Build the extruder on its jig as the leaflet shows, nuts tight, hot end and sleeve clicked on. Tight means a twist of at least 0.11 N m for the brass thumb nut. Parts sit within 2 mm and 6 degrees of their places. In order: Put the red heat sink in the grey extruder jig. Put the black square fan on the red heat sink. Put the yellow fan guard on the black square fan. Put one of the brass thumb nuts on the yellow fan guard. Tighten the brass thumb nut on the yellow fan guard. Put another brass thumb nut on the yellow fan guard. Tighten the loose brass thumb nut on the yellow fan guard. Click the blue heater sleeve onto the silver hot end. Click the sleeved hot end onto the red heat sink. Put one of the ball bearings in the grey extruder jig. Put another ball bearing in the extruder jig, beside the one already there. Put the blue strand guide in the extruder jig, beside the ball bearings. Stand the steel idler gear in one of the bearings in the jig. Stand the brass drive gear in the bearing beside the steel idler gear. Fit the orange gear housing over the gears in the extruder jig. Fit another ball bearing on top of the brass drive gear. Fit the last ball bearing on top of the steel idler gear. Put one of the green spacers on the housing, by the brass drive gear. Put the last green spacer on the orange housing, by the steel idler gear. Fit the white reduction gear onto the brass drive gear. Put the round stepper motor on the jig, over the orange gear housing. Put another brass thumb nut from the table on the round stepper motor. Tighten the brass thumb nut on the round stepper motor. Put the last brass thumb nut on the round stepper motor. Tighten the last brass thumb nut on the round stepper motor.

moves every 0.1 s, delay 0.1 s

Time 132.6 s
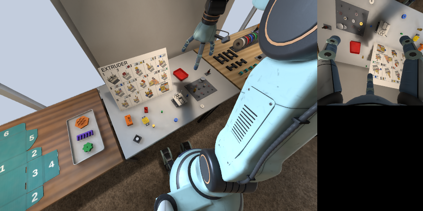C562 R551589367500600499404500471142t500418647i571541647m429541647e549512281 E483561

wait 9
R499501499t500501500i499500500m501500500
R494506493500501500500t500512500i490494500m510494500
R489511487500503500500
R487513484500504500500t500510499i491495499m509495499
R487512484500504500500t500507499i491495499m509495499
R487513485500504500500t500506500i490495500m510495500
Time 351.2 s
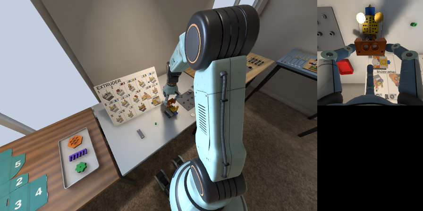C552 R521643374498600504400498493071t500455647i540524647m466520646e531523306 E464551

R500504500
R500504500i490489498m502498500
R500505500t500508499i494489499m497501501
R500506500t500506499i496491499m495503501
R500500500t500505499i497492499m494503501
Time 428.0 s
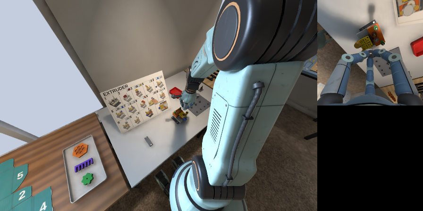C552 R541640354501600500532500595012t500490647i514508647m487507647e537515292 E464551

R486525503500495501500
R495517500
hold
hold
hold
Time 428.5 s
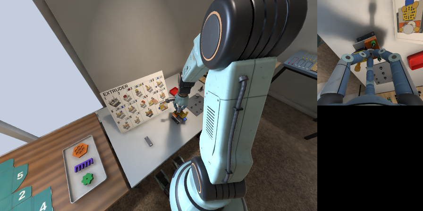C552 R537646354500600500528500596012t500490647i514508647m487507647e535518297 E464551

R500501501
R499503500
R499504500
R500504500
R500504500
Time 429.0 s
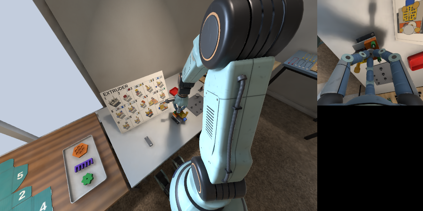C552 R537648354500600500528500596012t500490647i514508647m487507647e535518298 E464551

R500504500
R500505500
R500505500
R500504500
R500503500
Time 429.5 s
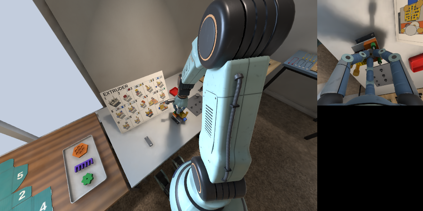C552 R537650354500600500528500596012t500490647i514508647m487507647e535519300 E464551

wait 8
Rt500507496i490494494m510495494
Rt500501498i495497497m505497497
Rt500494500i500500499m499501499
Rt500492500i503501500m497502500
Rt500492500i503502500m496503500
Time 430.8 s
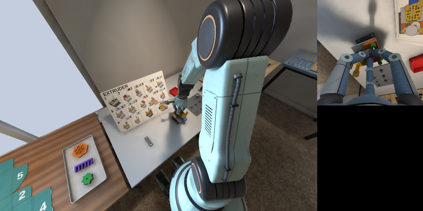C552 R537651354500600500528500596014t500487646i513508646m487507646e535519300 E464551

Rt500496500
Rm499501500
hold
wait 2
R503486503t500489500i510506500m490506500
R508475508t500487500i511507500m489507500
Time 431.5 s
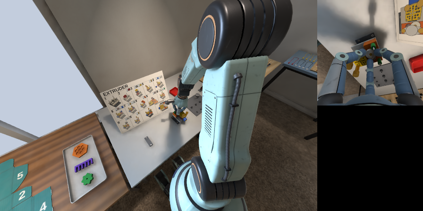C552 R537650354500600500528500596023t500480646i517510647m483510646e535518299 E464551

R522483523501501500500
R535499538500502500500i505503500m495503500
R542508546500503500500
R543509547500504499500
R543509546500504499500
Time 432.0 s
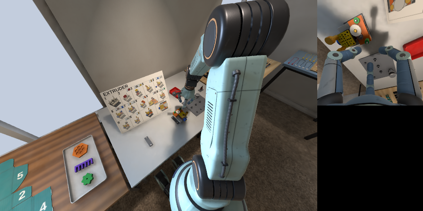C552 R553646371499600500531500595048t500468646i527516647m472516646e542525310 E464551

R543510547501504500500
R544510548501504500500
R543510547501504499500
R540509543501503499500
R535509537501503499500
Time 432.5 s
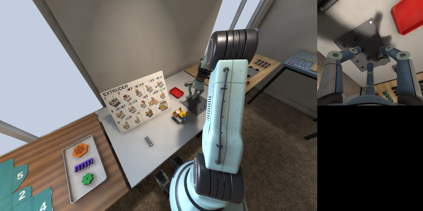C552 R576651397499600500538500592049t500468646i528516647m472516646e555542329 E464551

R525513527
R516516518
R507510509
hold
hold
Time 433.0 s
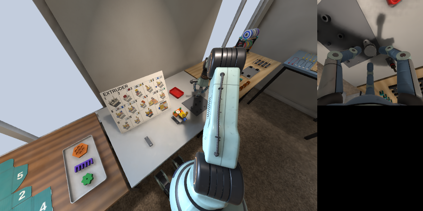C552 R586657407500600500540500592049t500468646i528516647m472516646e560552335 E464551

hold
R500508500
R500515500
R500516500
R500512500
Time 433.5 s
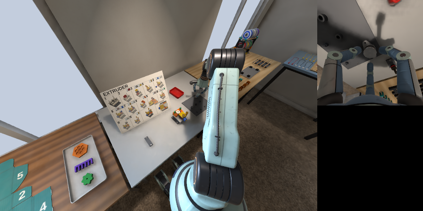C552 R586661407500600500540500592049t500468646i528516647m472516646e561554336 E464551

R500507500
hold
hold
Rt500504500i496497500m504498500
hold
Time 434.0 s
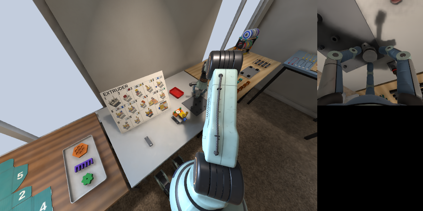C552 R586663407500600501540499592047t500469646i527516647m473516646e561555337 E464551

Rt500504500i496497500m504498500
Rt500504500i496498500m504497500
Rt500504500i496498500m504497500
Rt500504500i496498500m504497500
Rt500504500i496497500m504498500
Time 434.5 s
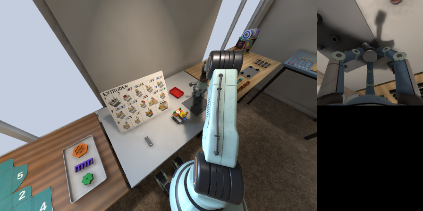C552 R586663407500600501540499592033t500476647i521512647m479512647e561555337 E464551

Rt500501500i497498499m503499499
Rt500506498i491495496m509495496
Rt500511495i485492492m515491492
Rt500513494i484491491m516490491
Rm516491492
Ri485492493
hold
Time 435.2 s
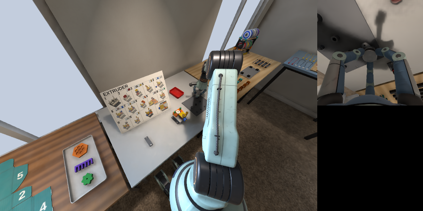C552 R586663407500600501540499592030t500477646i519511646m480512646e561555337 E464551

hold
R498485498
R493472493
R479470480
R464476466
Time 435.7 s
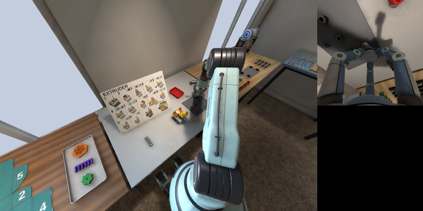C552 R584656405500600501540499592030t500477646i520511646m480512646e557547332 E464551

R457480459
R456482457
R455483456499501501500
R454483456
R454484456
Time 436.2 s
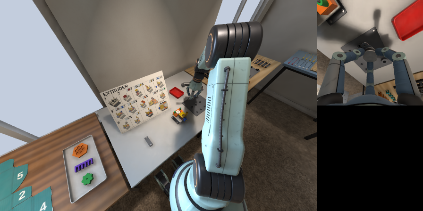C552 R561646383500600501541499591030t500477646i520511646m480512646e544527314 E464551

R454485456
R458488460
R464493465500501500500
R474505475
R485514486499500501500
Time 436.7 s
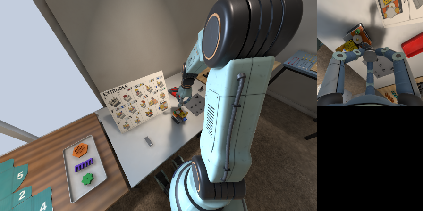C552 R539640362501600502541498591030t500477646i520511646m480512646e536517297 E464551

R493512495
Rm515490492
hold
hold
hold
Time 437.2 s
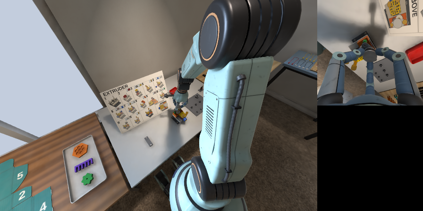C552 R536644359500600501541499591030t500477646i520511646m479511646e535518298 E464551

R500502500500498499500
R500503500500497498500
R500504500500497498500
R500504500500499499500
R500504500
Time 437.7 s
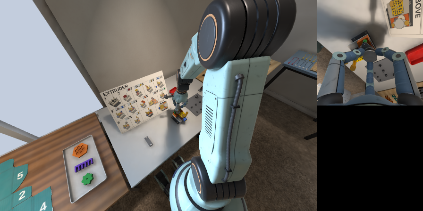C552 R536646359502600501538499592030t500477646i520511646m479511646e535519299 E464551

R500505500
R500505500
R500504500
R500502500
hold
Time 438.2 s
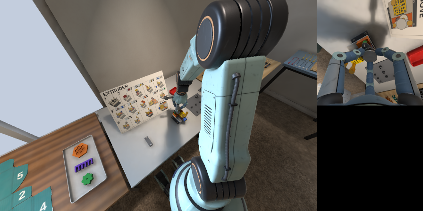C552 R536648359502600500538499592030t500477646i519511646m479511646e534520301 E464551

hold
Rt500507497i491496496m509495496
Rt500501500i499500500m501499500
Rt500498500i502501500m498501500
Rt500496500i503501500m497502500
hold
Ri502501500
Ri502502500
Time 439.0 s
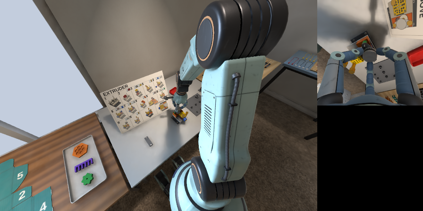C552 R536648359502600501538499592038t500473646i522513646m476513646e535520301 E464551

Rt500499500i502501500
Ri502501500m499501500
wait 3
R500488500
R497477499500499500500
R485478495498494499500
